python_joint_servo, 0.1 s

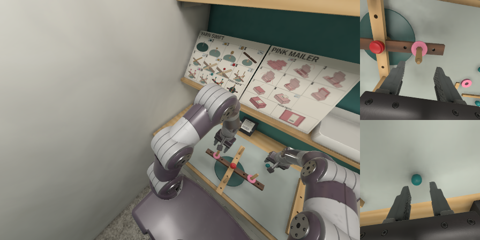R joints -5 49 29 63 -3 21 6, 609 -148 66, 30 1 -95, -1 100 1, 38. L joints -10 14 32 101 -1 30 10, 421 126 171, 5 0 -100, 2 100 0, 58. Torso joints 800. Base. Camera -1 54 813, 47 46 -75, 70 -72 0
right.servo_j([-0.081, 0.855, 0.498, 1.104, -0.044, 0.374, 0.109])
right.gripper.move(0.038)
left.servo_j([-0.178, 0.246, 0.555, 1.762, -0.024, 0.529, 0.176])
left.gripper.move(0.058)
torso.move(0.800)
base.move(0.000, 0.000, 0.000)

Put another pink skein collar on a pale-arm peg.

right.servo_j([-0.081, 0.856, 0.497, 1.103, -0.044, 0.375, 0.110])
left.servo_j([-0.118, 0.274, 0.529, 1.706, -0.051, 0.551, 0.355])
